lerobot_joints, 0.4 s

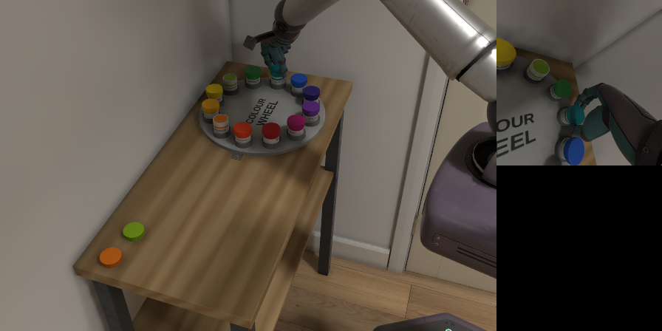R joints 12 63 -17 70 -13 14 23, 678 -285 62, -10 -17 -98, 87 -50 0, 36, tips 15 22 124, 24 72 125, 7 72 126, -10 43 56, -22 42 51. Torso joints 701. Base. Camera 11 785 848, 44 -60 -66, -83 -56 -4
{"j1.pos": 11.7, "j2.pos": 62.9, "j3.pos": -16.7, "j4.pos": 70.1, "j5.pos": -12.8, "j6.pos": 13.9, "j7.pos": 22.9, "grip.pos": 37, "thumb_x.pos": 14.7, "thumb_y.pos": 21.9, "thumb_z.pos": 124.4, "index_x.pos": 23.8, "index_y.pos": 72.5, "index_z.pos": 125.4, "middle_x.pos": 6.8, "middle_y.pos": 72.3, "middle_z.pos": 125.6, "ring_x.pos": -10.4, "ring_y.pos": 42.6, "ring_z.pos": 55.7, "little_x.pos": -22.1, "little_y.pos": 42.0, "little_z.pos": 50.7, "t1.pos": 701.3, "forward.pos": 0.0, "left.pos": 0.0, "turn_left.pos": 0.0}

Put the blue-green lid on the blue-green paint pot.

{"j1.pos": 24.6, "j2.pos": 61.8, "j3.pos": -1.1, "j4.pos": 70.9, "j5.pos": -10.9, "j6.pos": 10.6, "j7.pos": 15.2, "grip.pos": 21, "thumb_x.pos": 16.1, "thumb_y.pos": 39.1, "thumb_z.pos": 120.3, "index_x.pos": 22.8, "index_y.pos": 63.5, "index_z.pos": 123.4, "middle_x.pos": 6.8, "middle_y.pos": 64.4, "middle_z.pos": 122.6, "ring_x.pos": -10.6, "ring_y.pos": 42.8, "ring_z.pos": 55.5, "little_x.pos": -21.7, "little_y.pos": 42.0, "little_z.pos": 50.7, "t1.pos": 701.2, "forward.pos": -0.1, "left.pos": 0.0, "turn_left.pos": 0.0}
